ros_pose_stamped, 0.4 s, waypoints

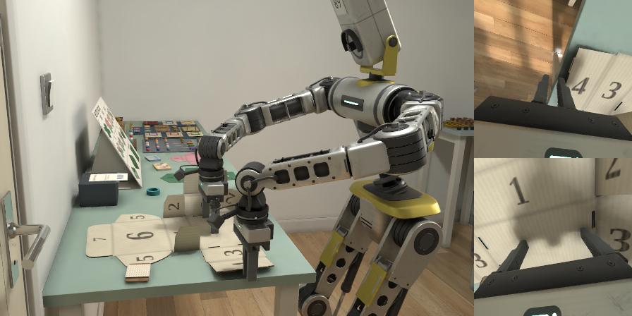R 515 -7 15, 1 0 -100, -2 -100 0, 103. L 502 301 19, 0 0 -100, -2 -100 0, 18. Base. Camera 799 1145 497, -29 -93 -25, -96 29 3
right_pose: {position: {x: 0.5147, y: -0.0073, z: 0.0147}, orientation: {x: -1.000, y: 0.010, z: -0.004, w: 0.000}}
right_gripper: {position: 0.1033}
left_pose: {position: {x: 0.5021, y: 0.3010, z: 0.0189}, orientation: {x: -1.000, y: 0.010, z: 0.002, w: 0.001}}
left_gripper: {position: 0.0180}
base: {forward: 0.0000, left: 0.0000, turn_left: 0.000}

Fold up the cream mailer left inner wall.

right_pose: {position: {x: 0.5146, y: -0.0080, z: -0.0011}, orientation: {x: -1.000, y: 0.012, z: -0.001, w: 0.001}}
right_gripper: {position: 0.1036}
left_pose: {position: {x: 0.5035, y: 0.2859, z: 0.0341}, orientation: {x: -0.998, y: 0.010, z: 0.001, w: -0.067}}
base: {forward: 0.0000, left: 0.0001, turn_left: 0.000}
